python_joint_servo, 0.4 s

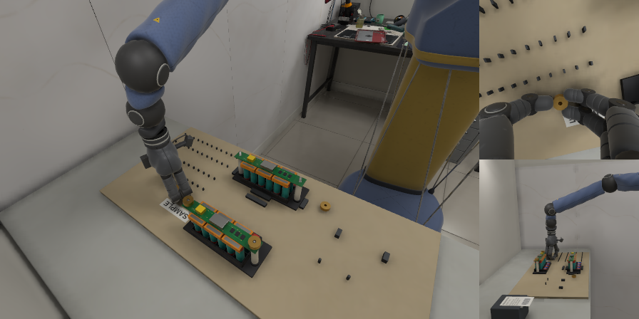R joints 94 52 -122 59 -66 17 38, 852 -701 13, 0 1 -100, 47 88 1, 13, tips 0 -20 157, 15 16 159, -15 15 159. Torso joints 712. Base. Camera 1147 -312 529, -64 -37 -67, -46 88 -5
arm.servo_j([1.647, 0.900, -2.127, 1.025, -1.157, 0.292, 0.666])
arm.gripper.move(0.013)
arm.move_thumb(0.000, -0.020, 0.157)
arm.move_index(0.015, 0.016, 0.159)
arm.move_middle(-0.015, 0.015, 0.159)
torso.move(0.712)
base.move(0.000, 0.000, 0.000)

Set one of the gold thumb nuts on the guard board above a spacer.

arm.servo_j([1.679, 0.913, -2.137, 1.063, -1.173, 0.288, 0.598])
arm.gripper.move(0.000)
arm.move_thumb(0.000, -0.017, 0.156)
arm.move_index(0.015, 0.012, 0.158)
arm.move_middle(-0.015, 0.012, 0.158)
